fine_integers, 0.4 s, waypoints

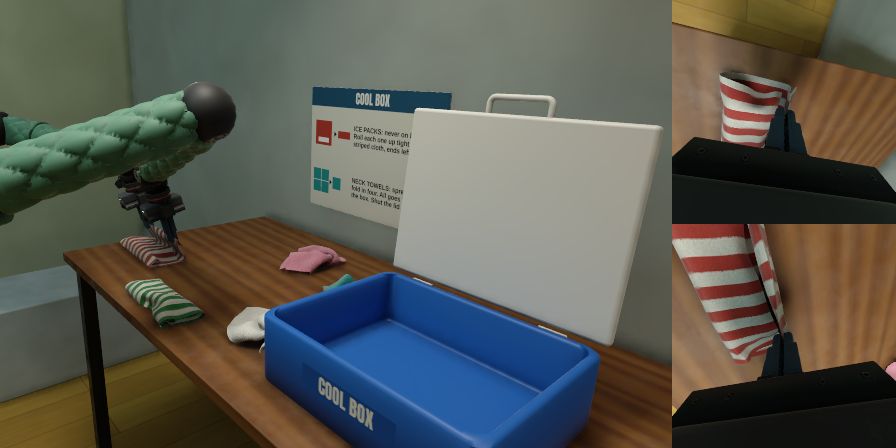R 715 -43 68, 24 -4 -97, 96 -15 25, 3. L 743 136 68, 24 -4 -97, 96 -15 25, 3. Camera -76 -1317 525, 74 61 -27, 64 -77 3
71495,-4251,6849,22393,19098,2390,264,74284,13573,6813,22353,19126,2366,272

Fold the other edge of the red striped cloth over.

68181,-3812,7103,21844,18635,3198,503,71047,14035,7087,21875,18695,3157,539
